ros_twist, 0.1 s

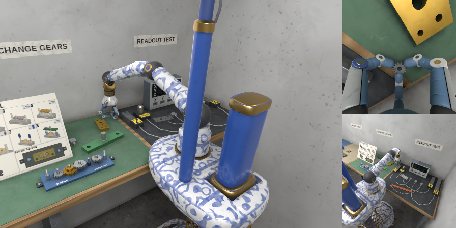R 674 96 -2, 0 1 -100, 96 27 0, 26, tips 0 -20 131, 18 10 131, -19 10 131. Base. Camera -533 651 704, 68 -58 -45, -62 -78 7

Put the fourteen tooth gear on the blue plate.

twist: {linear: {x: 0.000, y: 0.000, z: 0.100}, angular: {x: 0.00, y: 0.00, z: 0.00}}
gripper: {position: 0.011}
thumb: {thumb_x: 0.000, thumb_y: 0.000, thumb_z: 0.000}
index: {index_x: 0.000, index_y: 0.000, index_z: 0.000}
middle: {middle_x: 0.000, middle_y: 0.000, middle_z: 0.000}
cmd_vel: {linear: {x: 0.000, y: 0.000}, angular: {z: 0.00}}
